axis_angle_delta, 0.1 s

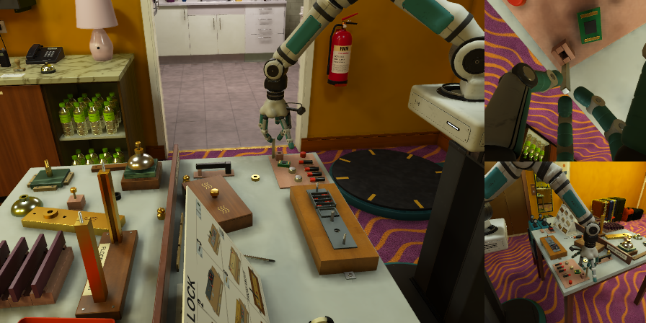R 560 -263 85, 0 0 -100, 100 3 0, 21, tips 0 -18 146, 111 -36 131, 11 15 146, -11 15 146, -111 -36 131. Base. Camera 810 996 662, -9 -88 -47, -99 11 -1

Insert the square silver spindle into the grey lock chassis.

position: 0.0 0.0 -0.7; rotation: -0.34 -0.94 -0.07 0.1; gripper: 2.1; thumb: 0.0 0.1 0.0; index: 0.1 0.0 0.0; middle: 0.0 -0.1 0.0; ring: 0.1 0.0 0.0; little: -0.1 0.0 0.0
base: 0.0 0.0 0.0
